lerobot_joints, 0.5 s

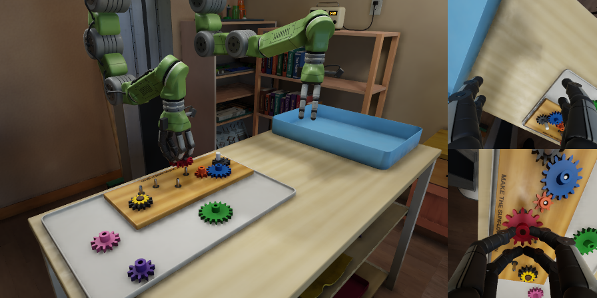R joints -5 -24 44 95 115 152 106, 394 -170 881, 0 -1 -100, 96 26 0, 17, tips 18 -16 146, 18 17 146, -18 7 143, -18 -6 143. L joints 5 4 77 28 126 140 -116, 565 239 995, 0 0 -100, 55 -84 0, 126, tips 18 74 147, 18 -74 147, -18 -74 147, -18 74 147. Torso joints 753. Camera 1119 -601 1279, -69 59 -41, 65 76 1
{"right_j1.pos": -5.4, "right_j2.pos": -24.3, "right_j3.pos": 43.5, "right_j4.pos": 95.5, "right_j5.pos": 115.5, "right_j6.pos": 152.5, "right_j7.pos": 106.0, "right_grip.pos": 13, "right_thumb_x.pos": 18.2, "right_thumb_y.pos": -15.6, "right_thumb_z.pos": 146.2, "right_index_x.pos": 18.4, "right_index_y.pos": 17.1, "right_index_z.pos": 146.3, "right_middle_x.pos": -18.4, "right_middle_y.pos": 7.3, "right_middle_z.pos": 143.0, "right_ring_x.pos": -18.4, "right_ring_y.pos": -5.6, "right_ring_z.pos": 143.0, "left_j1.pos": 4.9, "left_j2.pos": 4.4, "left_j3.pos": 77.0, "left_j4.pos": 27.7, "left_j5.pos": 125.8, "left_j6.pos": 140.2, "left_j7.pos": -115.9, "left_grip.pos": 100, "left_thumb_x.pos": 18.4, "left_thumb_y.pos": 74.0, "left_thumb_z.pos": 146.6, "left_index_x.pos": 18.4, "left_index_y.pos": -74.1, "left_index_z.pos": 146.5, "left_middle_x.pos": -18.4, "left_middle_y.pos": -74.1, "left_middle_z.pos": 146.5, "left_ring_x.pos": -18.4, "left_ring_y.pos": 74.1, "left_ring_z.pos": 146.5, "t1.pos": 752.5}

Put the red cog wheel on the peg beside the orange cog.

{"right_j1.pos": -8.3, "right_j2.pos": -22.1, "right_j3.pos": 38.4, "right_j4.pos": 97.1, "right_j5.pos": 118.6, "right_j6.pos": 149.7, "right_j7.pos": 112.2, "right_grip.pos": 1, "right_thumb_x.pos": 18.2, "right_thumb_y.pos": -6.4, "right_thumb_z.pos": 142.9, "right_index_x.pos": 18.4, "right_index_y.pos": 4.4, "right_index_z.pos": 141.1, "right_middle_x.pos": -18.4, "right_middle_y.pos": 3.7, "right_middle_z.pos": 141.6, "right_ring_x.pos": -18.4, "right_ring_y.pos": -2.1, "right_ring_z.pos": 141.6, "left_j1.pos": 4.9, "left_j2.pos": 4.3, "left_j3.pos": 77.1, "left_j4.pos": 27.8, "left_j5.pos": 125.8, "left_j6.pos": 140.2, "left_j7.pos": -116.0, "left_grip.pos": 100, "left_thumb_x.pos": 18.4, "left_thumb_y.pos": 74.0, "left_thumb_z.pos": 146.6, "left_index_x.pos": 18.4, "left_index_y.pos": -74.1, "left_index_z.pos": 146.5, "left_middle_x.pos": -18.4, "left_middle_y.pos": -74.1, "left_middle_z.pos": 146.5, "left_ring_x.pos": -18.4, "left_ring_y.pos": 74.1, "left_ring_z.pos": 146.5, "t1.pos": 752.6}
